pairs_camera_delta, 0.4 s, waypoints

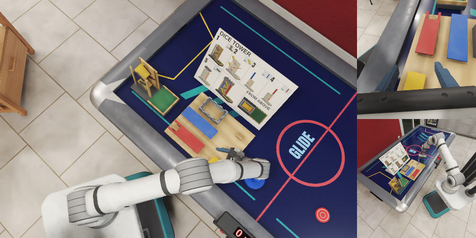R 162 171 1263, -66 -8 75, 42 -86 28, 71. Base. Camera 2103, 0 -31 -95

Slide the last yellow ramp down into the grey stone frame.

position x=+47 y=+52 z=+13 rotation rx=+1.2 ry=+3.2 rz=+17.2 | base forward=+0 left=+0 turn_left=+0.0
